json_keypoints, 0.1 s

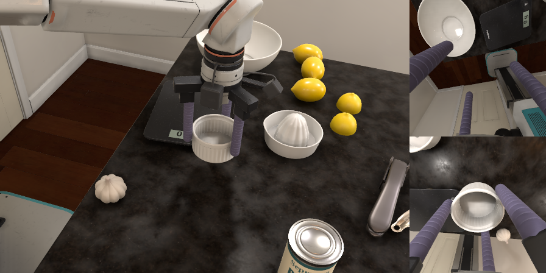R 704 -8 93, 0 0 -100, 82 -58 0, 88. L 579 282 298, 0 0 -100, 0 -100 0, 116. Camera 821 -586 602, -17 73 -66, 96 28 6
{"right": {"points": [704.2, -8.4, 212.6, 660.3, 23.0, 92.6, 748.6, -39.3, 92.6]}, "left": {"points": [579.2, 281.9, 418.1, 579.0, 213.8, 298.1, 579.0, 349.8, 298.1]}}

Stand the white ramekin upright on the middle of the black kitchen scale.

{"right": {"points": [678.3, 35.8, 213.3, 636.7, 65.9, 93.4, 720.1, 7.1, 93.1]}, "left": {"points": [579.1, 281.7, 417.8, 579.0, 213.8, 297.8, 579.0, 349.8, 297.8]}}
